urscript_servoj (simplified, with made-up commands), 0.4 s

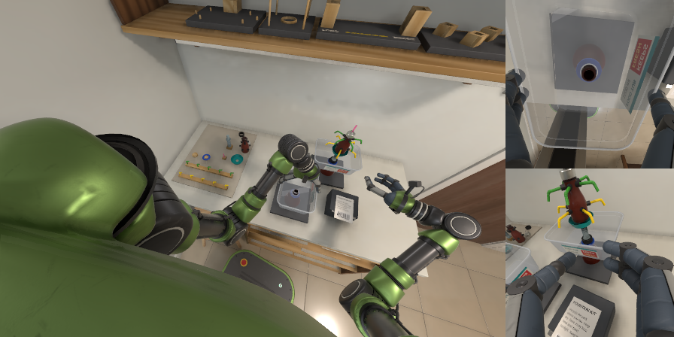R joints 26 13 103 87 -109 42, 602 -223 236, 72 61 -34, 61 -79 -12, 32, tips 0 -25 145, 12 24 147, -12 24 147. L joints -19 13 119 34 -105 137, 479 19 169, 2 0 -100, 20 -98 0, 126, tips 0 81 142, 12 -81 142, -12 -81 142. Torso joints 567. Base. Camera 96 33 800, 48 26 -83, 48 -88 0
right: servoj([0.4462, 0.2246, 1.7921, 1.5178, -1.9031, 0.7283])
right: rq_move(190)
right: set_thumb([0.000, -0.025, 0.145])
right: set_index([0.012, 0.024, 0.147])
right: set_middle([-0.012, 0.024, 0.147])
left: servoj([-0.3358, 0.2242, 2.0790, 0.6009, -1.8304, 2.3992])
left: rq_move(0)
left: set_thumb([0.000, 0.081, 0.142])
left: set_index([0.012, -0.081, 0.142])
left: set_middle([-0.012, -0.081, 0.142])
set_torso([0.567])
set_base([0.000, 0.000, 0.0000])

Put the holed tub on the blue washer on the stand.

right: rq_move(189)
left: servoj([-0.3394, 0.2146, 2.0765, 0.5925, -1.8179, 2.3883])
left: rq_move(1)
left: set_thumb([0.000, 0.082, 0.141])
left: set_index([0.012, -0.082, 0.141])
left: set_middle([-0.012, -0.082, 0.141])
set_base([0.000, 0.000, 0.0001])
